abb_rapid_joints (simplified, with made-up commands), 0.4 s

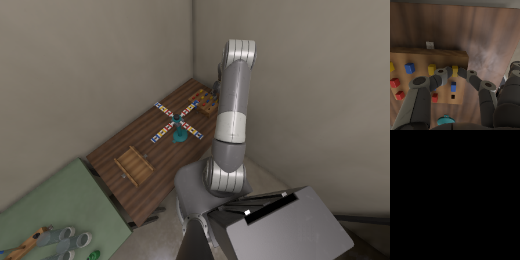R joints 28 51 -1 83 -10 51 107, 626 -299 89, 3 1 -100, -88 -47 -4, 9, tips 0 -17 175, 30 122 159, 0 15 177, -30 122 159. Torso joints 756. Base. Camera 3 132 869, 47 -18 -86, -36 -93 0
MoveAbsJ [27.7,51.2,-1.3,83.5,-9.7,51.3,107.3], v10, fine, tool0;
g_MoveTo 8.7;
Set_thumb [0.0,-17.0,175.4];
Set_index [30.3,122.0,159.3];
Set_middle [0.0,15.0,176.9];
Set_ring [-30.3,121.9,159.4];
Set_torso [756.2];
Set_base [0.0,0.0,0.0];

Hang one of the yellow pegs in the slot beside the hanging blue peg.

MoveAbsJ [25.8,48.6,-3.1,82.3,-12.0,57.3,106.9], v100, fine, tool0;
g_MoveTo 0.0;
Set_thumb [0.0,4.9,164.9];
Set_index [30.3,109.9,168.8];
Set_middle [0.0,-16.2,160.8];
Set_ring [-30.3,109.8,168.9];
Set_base [0.3,-0.1,0.0];
